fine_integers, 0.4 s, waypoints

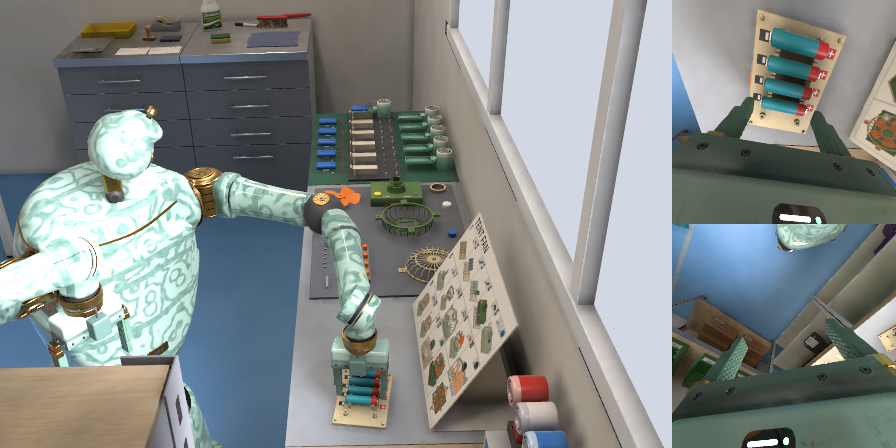R 379 -260 277, 0 0 -100, 0 100 0, 110. L 630 152 49, 1 1 -100, 87 50 1, 80. Base. Camera 1338 -746 1113, -56 66 -50, 78 63 -3
37889,-25952,27736,-9,-31382,12,11000,63028,15238,4938,-15699,-27203,-183,7973,0,0,0

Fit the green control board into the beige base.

37874,-25950,27742,-10,-31387,14,11000,53523,25292,9980,-15694,-27191,-147,7973,-1,3,1
